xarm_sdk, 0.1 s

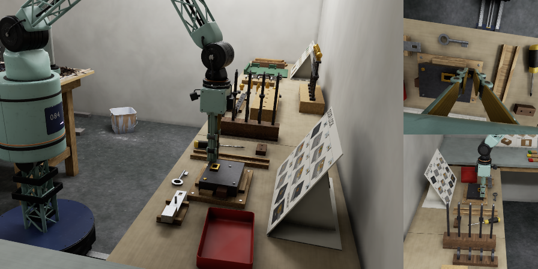R 867 -173 840, 1 0 -100, 0 100 0, 18. Base. Camera 1090 -1347 1362, -21 91 -35, 97 24 4
arm.set_servo_cartesian([867.5, -173.0, 839.8, -179.9, 0.4, -179.9])
arm.set_gripper_position(85)
base.move(0.0, 0.0, 0.0)

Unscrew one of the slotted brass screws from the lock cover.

arm.set_servo_cartesian([886.1, -176.5, 839.8, -180.1, 0.1, -179.7])
arm.set_gripper_position(72)
base.move(0.0, 0.0, 0.1)
